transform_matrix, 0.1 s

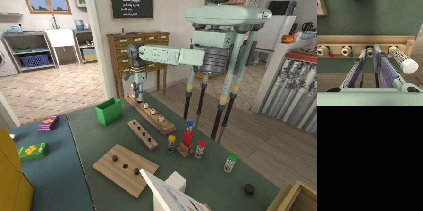R 614 -155 68, 0 0 -100, -19 -98 0, 18. Camera 1077 440 472, -61 -58 -53, -70 72 1
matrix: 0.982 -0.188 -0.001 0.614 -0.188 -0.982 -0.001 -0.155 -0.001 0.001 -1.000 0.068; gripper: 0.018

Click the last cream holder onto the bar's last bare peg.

matrix: 0.982 -0.188 -0.002 0.614 -0.188 -0.982 0.000 -0.155 -0.002 0.000 -1.000 0.059; gripper: 0.010
